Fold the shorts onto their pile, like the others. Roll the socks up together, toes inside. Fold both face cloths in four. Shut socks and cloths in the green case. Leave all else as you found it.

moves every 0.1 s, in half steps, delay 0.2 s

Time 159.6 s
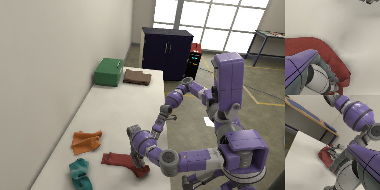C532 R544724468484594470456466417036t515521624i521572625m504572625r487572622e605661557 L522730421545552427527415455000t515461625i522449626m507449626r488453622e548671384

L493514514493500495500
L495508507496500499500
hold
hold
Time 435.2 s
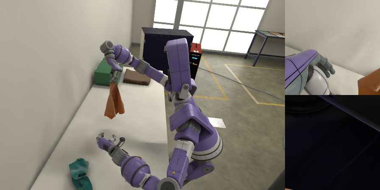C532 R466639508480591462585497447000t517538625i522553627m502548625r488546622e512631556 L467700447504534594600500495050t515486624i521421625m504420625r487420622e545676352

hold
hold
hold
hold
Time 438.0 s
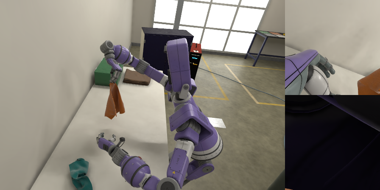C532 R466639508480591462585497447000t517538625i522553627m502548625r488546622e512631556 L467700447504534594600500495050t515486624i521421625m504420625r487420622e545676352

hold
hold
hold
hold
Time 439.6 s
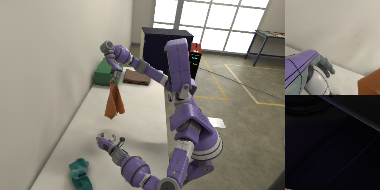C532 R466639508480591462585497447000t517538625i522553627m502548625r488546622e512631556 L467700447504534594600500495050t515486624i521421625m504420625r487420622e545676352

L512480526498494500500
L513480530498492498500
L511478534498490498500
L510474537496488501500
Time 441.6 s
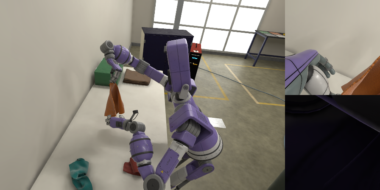C532 R466639508480591462585497447000t517538625i522553627m502548625r488546622e512632556 L475683472482542589598500520045t515483624i521423625m504423625r487423622e533696371

L506506529t501487498i500507499m500504499
L502506530t500501500i500501500m500501500
L498508529t500490498i500507499m500504499
L496510529t499505501i500498500m500500501
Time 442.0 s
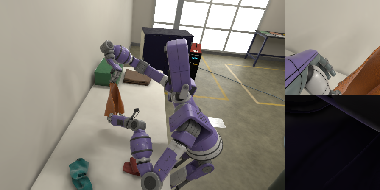C532 R466639508480591462585497447000t517538625i522553627m502548625r488546622e512632556 L476684478482542589598500520031t516474623i521429625m504427625r487427622e531700377

L496512529
L496512528
L495512526e492506520
L496512521
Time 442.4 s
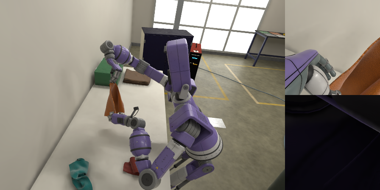C532 R466639508480591463585497447000t517538625i522553627m502548625r488546622e512632556 L475686484482542589598500520035t515478624i521428625m504428626r487427622e529703383

L497508515
L498508511
L499504504
hold
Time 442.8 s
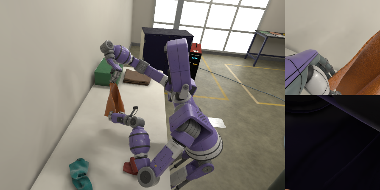C532 R466639508480591462585497447000t517538625i522553627m502548625r488546622e512631556 L474688488482542589598500520036t515479624i521428625m504428626r487427622e528704387

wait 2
Lt500495500i500503500m500506499r500505500
hold
Lt500495500i500503501m500506500r500506500
Lt500496500i500503500m500505500r500506500
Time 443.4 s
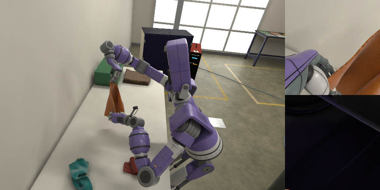C532 R466639508480590462585497447000t517538625i522553627m502548625r488546622e512631556 L474689489482542589598500520034t515478624i521428625m504429626r487428622e528705387

Lt500496500i500504500m500505500r500506500
Lt500496500i500505500m500505500r500506500
Lt500496500i500504500m500505500r500506500
Lt500496500i500505500m500505500r500506500
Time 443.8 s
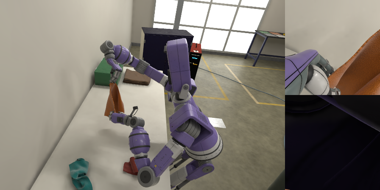C532 R466639508480590462585497447000t517538625i522553627m502548625r488546622e512631556 L474689489482542589598500520022t515472624i521433625m504437625r487436622e528705387

Lt500496500i500505500m500505500r500506500
Lt500496500i500505500m500505500r500506500
Lt500496500i500505500m500505500r500506500
Lt500496500i500505500m500505500r500506500
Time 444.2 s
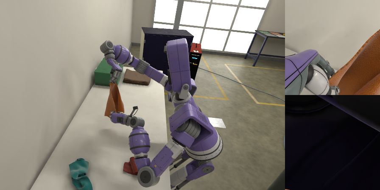C532 R466639508480590462585497447000t517538625i522553627m502548625r488546622e512631556 L474689489482542589598500520011t515467624i521439625m504443625r487444622e528705387

Lt500496500i500505500m500505500r500505499
Lt500495500i500506500m500506500
Lt500494500i500506500
Lt500492500i500507499r500501500
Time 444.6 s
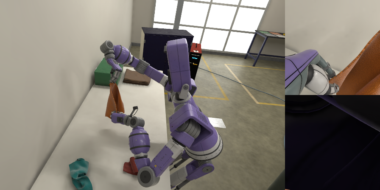C532 R466639508480591462585497447000t517538625i522553627m502548625r488546622e512631556 L474689489482542589598500520001t515463625i521445626m504449626r487451622e528705387

Lt500489497m501505498
Lt502475490i498515494m501509495
Lt504462481i497523490m502513492
Lt504459478i497524488m502514492
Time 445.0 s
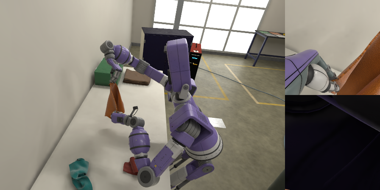C532 R466639508480591462585497447000t517538625i522553627m502548625r488546622e512631556 L474689489482542589598500520000t516462626i522447626m503450627r487453621e528705387

Lm503512493
hold
hold
hold
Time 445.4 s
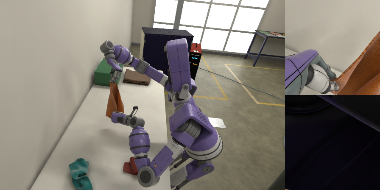C532 R466639508480591462585497447000t517538625i522553627m502548625r488546622e512631556 L474689489482542589598500520000t516460625i522448626m503453626r487453621e528705387

hold
hold
hold
hold
hold
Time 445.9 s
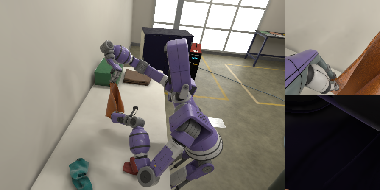C532 R466639508480591462585497447000t517538625i522553627m502548625r488546622e512631556 L474689489482542589598500520000t516460625i522448626m503454625r487453621e528705387

hold
hold
hold
hold
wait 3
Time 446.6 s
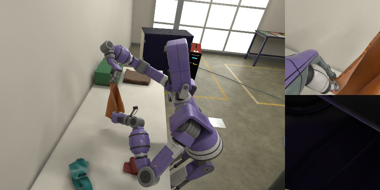C532 R466639508480591462585497447000t517538625i522553627m502548625r488546622e512631556 L474689489482542589598500520000t516460625i522448626m503454625r487453621e528705387

hold
hold
hold
hold
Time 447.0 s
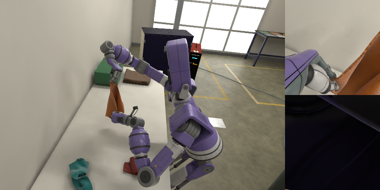C532 R466639508480591462585497447000t517538625i522553627m502548625r488546622e512631556 L474689489482542589598500520000t516460625i522448626m503454625r487453621e528705387

hold
R500502500500506500500 L496498493496502499500
R498504502500514500500 L493494485489502498500
R497508503500520500500 L487490476481504498500
R495510503500526500500 L484486473477506497500
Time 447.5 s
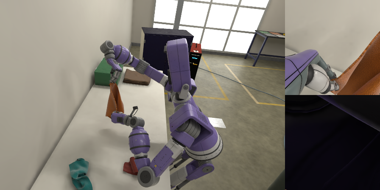C532 R466639508479591463584497446000t517538625i522553627m502548625r488546622e512632556 L474689488483543589598500519000t516460625i522448626m503454625r487453621e528704387

R493512504500528500500 L482482471476506495500
R493512506500528500500e523508530 L484482471476506495500
R493514506500530500500 L484480473475506497500
R493516504500530500500 L482478473475506497500
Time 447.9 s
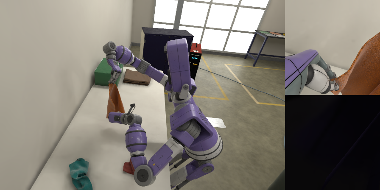C532 R465641509473591467573497432000t517538625i522553626m502548625r488546622e515634562 L471686482487556582599500516000t516460625i522448626m503454625r487453621e522696383

R491518504500528500500 L482480475475506497500
R489516504498528500500 L482476475475506497500
R491516504498528500500 L483476477475506497500
R493516504500526500500 L484476481473506498500
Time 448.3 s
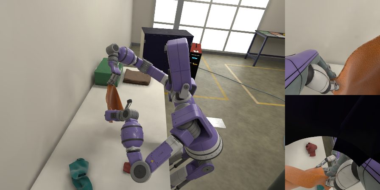C532 R463645510467591474557497418000t517538625i522553626m502548625r488546622e519636567 L468683476491570571599501511000t516460625i522448626m503454625r487453621e516686381

R493516504500524500500 L486476483471506498500
R493516504500524500500e519500521 L486476484471504500500
R491516504500522500500 L487476486471504500500
R491516504500522500500 L487474488471506500500e473450518
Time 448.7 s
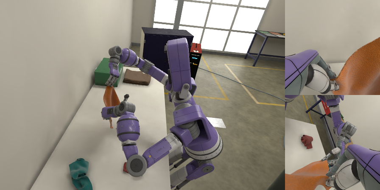C532 R461648511463591480541497409000t517538625i522553626m502548625r488546622e522638572 L465678471496582557600500507000t516460625i522448626m503454625r487453621e510676382

R490518502500522500500 L487470488471506500500
R490520502500524500500m503490494 L485470487471506500500
R490520502500524502500 L485470487471506498500
R490520502498522502500 L487468488471506498500
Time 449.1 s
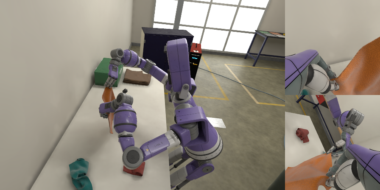C532 R459652512460591487525497403000t516538625i522552626m502548625r488546622e525638575 L462673468497592539600501503000t517460625i522447626m503454625r487453621e505667386

R491522504498522500500 L488468490471504500500
R491522504500522500500 L486468491471504500500
R490518502500520500500 L486470491474506501500e490444519
R490516500500518500500 L488472492478506501500e494440511
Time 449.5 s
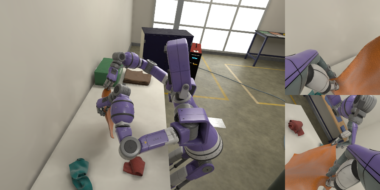C532 R457656513458591493508497400000t516538625i522552626m502548625r488546622e528640577 L459667465500598519600501499000t517459625i522447626m503454625r487453621e501657391

R494514501500514500500 L492480493484502499500e499450504
R496510501500510500500 L495484495488502501500e501462504
hold
L500498500498500500500
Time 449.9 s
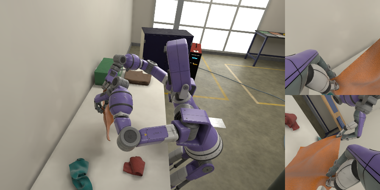C532 R455660513458591499496497400000t516538625i522552626m502548625r488546622e529641578 L457662462500600503600500496000t517459625i522447626m503454625r487453621e499646394

L500502500
hold
hold
hold
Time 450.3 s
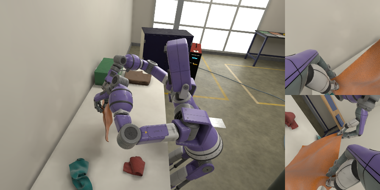C532 R455661513458591500494497400000t516538625i522552626m502548625r488546622e529641578 L457661462500600500600500495000t517459625i522447626m503454625r487453621e499644394

hold
hold
hold
hold
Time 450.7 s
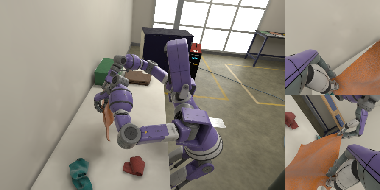C532 R455661513458591500494497400000t516538625i522552626m502548625r488546622e529641578 L457661462500600500600500495000t517459625i522447626m503454625r487453621e499644394

hold
hold
hold
hold
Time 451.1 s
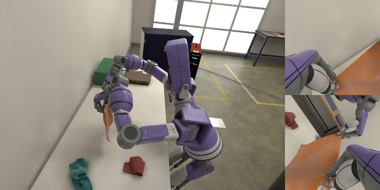C532 R455661513458591500494497400000t516538625i522552626m502548625r488546622e529641578 L457661462500600500600500495000t517459625i522447626m503454625r487453621e499644394

hold
hold
hold
hold
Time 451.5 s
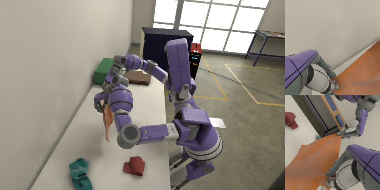C532 R455661513458591500494497400000t516538625i522552626m502548625r488546622e529641578 L457661462500600500600500495000t517459625i522447626m503454625r487453621e499644394

hold
hold
hold
hold
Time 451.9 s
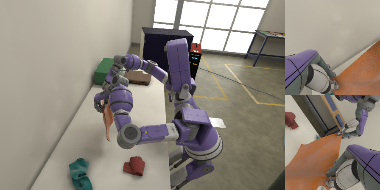C532 R455661513458591500494497400000t516538625i522552626m502548625r488546622e529641578 L457661462500600500600500495000t517459625i522447626m503454625r487453621e499644394

hold
hold
hold
hold
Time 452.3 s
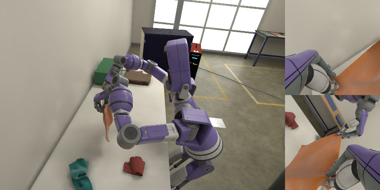C532 R455661513458591500494497400000t516538625i522552626m502548625r488546622e529641578 L457661462500600500600500495000t517459625i522447626m503454625r487453621e499644394

hold
hold
hold
hold
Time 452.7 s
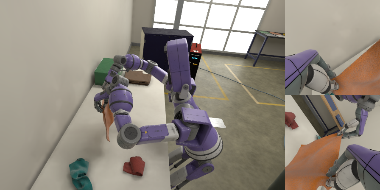C532 R455661513458591500494497400000t516538625i522552626m502548625r488546622e529641578 L457661462500600500600500495000t517459625i522447626m503454625r487453621e499644394

hold
hold
hold
hold
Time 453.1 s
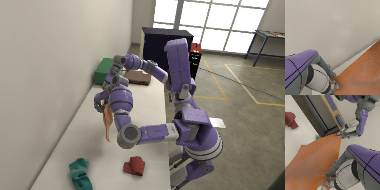C532 R455661513458591500494497400000t516538625i522552626m502548625r488546622e529641578 L457661462500600500600500495000t517459625i522447626m503454625r487453621e499644394

hold
hold
hold
hold
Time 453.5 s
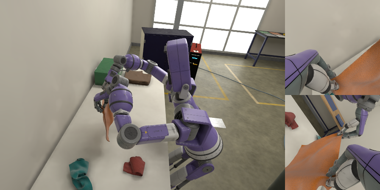C532 R455661513458591500494497400000t516538625i522552626m502548625r488546622e529641578 L457661462500600500600500495000t517459625i522447626m503454625r487453621e499644394

hold
hold
hold
hold
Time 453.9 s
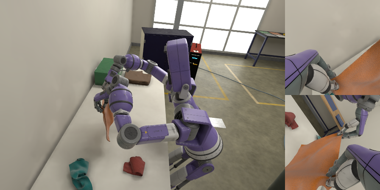C532 R455661513458591500494497400000t516538625i522552626m502548625r488546622e529641578 L457661462500600500600500495000t517459625i522447626m503454625r487453621e499644394

hold
R490502502 L490502500
R480506502 L480504502
R470508502 L468508505
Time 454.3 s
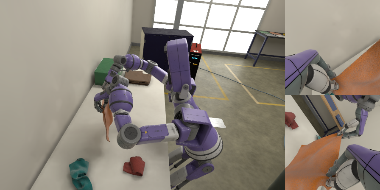C532 R455661513458591500494497400000t516538625i522552626m502548625r488546622e529641578 L457661462500600500600500495000t517459625i522447626m503454625r487453621e499644394

R464510502 L462510504
R462512502 L458512505
R462514502 L460514504
R464516502 L460516506
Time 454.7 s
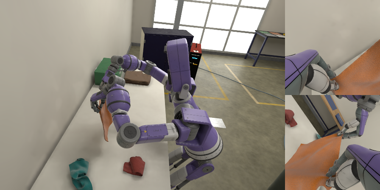C532 R449662514458591499494496400000t516538625i522552626m502548625r488546622e526642576 L451662463500600500600500495000t517459625i522447626m503454625r487453621e499644396

R464518502e484500483 L460516506
R464518504 L460518506501500504500
R462516504 L462518504501500506500
R464522504 L464522504501500506500
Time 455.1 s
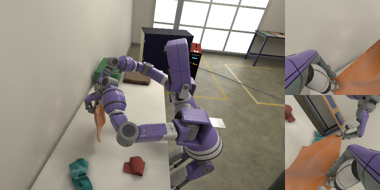C532 R441666514458591499494497400000t516538625i522552626m502548625r488546622e521643572 L442665464500600500600500495000t517459625i522447626m503454625r487453621e497646400

R466522503 L466522503500500508500
R472528504 L474528503500500508500
R478530505 L484534503500500510500
R494534501 L500538502501500512500
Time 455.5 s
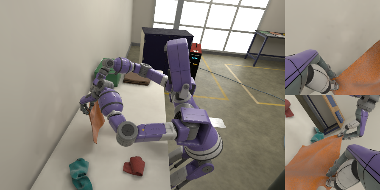C532 R434670515458591499494496400000t516538625i522552626m502548625r488546622e517644567 L435670465496600500600504495000t517459625i522447626m503454625r487453621e497648402

R510534500 L516536501501500512500
R524528499 L528528498502500510500e508518470
R530524498e522508526 L536522498502500508500
R535518499 L540514496
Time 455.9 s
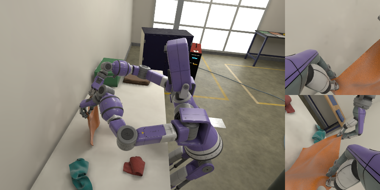C532 R432676515458591500494497400000t516538625i522552626m502548625r488546622e517648567 L434677465489599500599511495000t517459625i522447626m503455625r487453621e498653399

R536506498 L542508497501500504500
R540510498500500498500 L542510497
R540508498 L543510499498500502500
R540510498499500496500 L542512497
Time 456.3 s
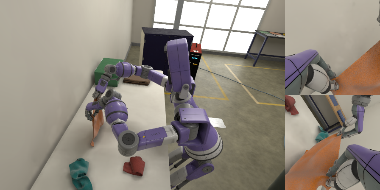C532 R439680515458591500493497400000t516538625i522552626m502548625r488546622e522649572 L442680465484599501599516496000t517459625i522447626m503455625r487453621e499655394

R540512498 L540514498500500498500
R538514498 L538518498
R536516498502500498500 L538522498499500496500
R535518499501500496500 L536524498
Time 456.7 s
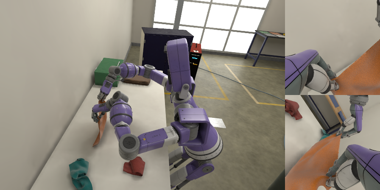C532 R448683514459591500493497400000t516538625i522552626m502548625r488546622e528651578 L451683464483599501598517496000t517459625i522447626m503455625r487453621e501658391

R533520499499500496500e519500514 L535522499499500496500
R520514500 L520514500
hold
L500500498
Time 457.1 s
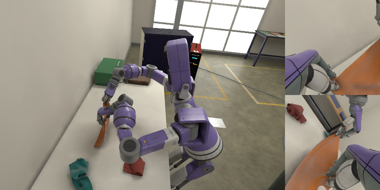C532 R455686514461592500493497400000t516538625i522552626m502548625r488546622e531651581 L458687464485599501599515495000t517459625i522447626m503455625r487453621e502660389

hold
hold
hold
hold
